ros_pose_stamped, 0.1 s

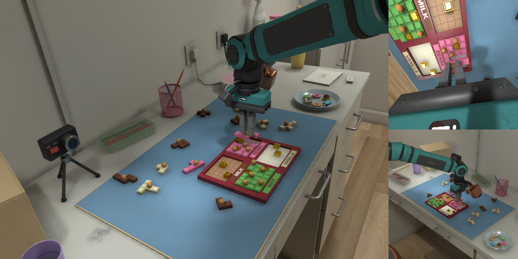R 669 -229 68, 0 0 -100, 100 9 0, 10. Camera 261 430 527, 59 -64 -50, -77 -64 -9
pose: {position: {x: 0.6689, y: -0.2291, z: 0.0676}, orientation: {x: -0.673, y: -0.740, z: -0.001, w: 0.001}}
gripper: {position: 0.0098}

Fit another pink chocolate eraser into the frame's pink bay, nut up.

pose: {position: {x: 0.6681, y: -0.2290, z: 0.0679}, orientation: {x: -0.675, y: -0.738, z: 0.001, w: -0.002}}
gripper: {position: 0.0000}
